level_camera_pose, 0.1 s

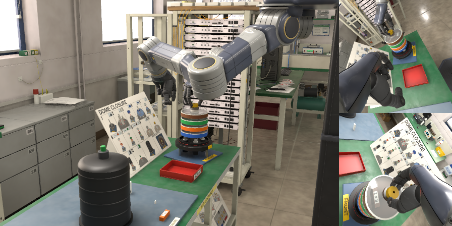R 114 362 1592, 0 100 1, -97 1 -25, 23, tips 15 26 124, 24 65 126, 5 64 125, -10 42 56, -22 42 51. L 9 297 1288, 14 99 -3, -22 0 -98, 29, tips 16 -16 107, 16 -78 107, 6 -44 74, -10 -40 66, -22 -39 60. Base. Camera 611, 0 25 97, 100 0 0
R528590648500600501403501475023t500500500i500500500m500500500r500500500l500500500 L502574572514599497478500402029t500500500i500500500m500500500r500500500l500500500 B500500500

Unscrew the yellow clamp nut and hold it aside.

R529591648500600501412501453009t500516496i499490497m500492497 L502574572514599497478500402030
